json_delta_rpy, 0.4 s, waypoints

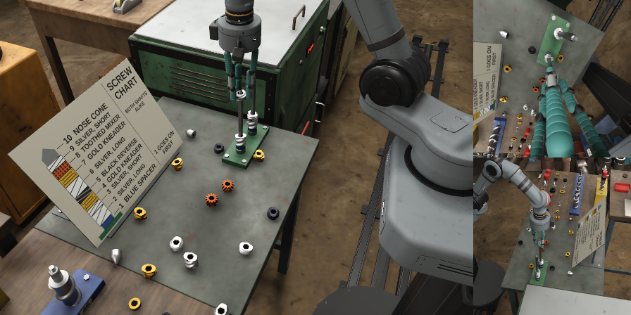R 531 -209 233, -1 0 -100, -52 -85 0, 31. Base. Camera 265 612 841, 23 -67 -70, -95 -32 -1

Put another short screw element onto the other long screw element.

{"arm": {"position": {"x": 0.0, "y": 1.0, "z": -25.0}, "rotation": {"roll": -1.5, "pitch": 0.7, "yaw": 0.0}, "grip": 0.22}}
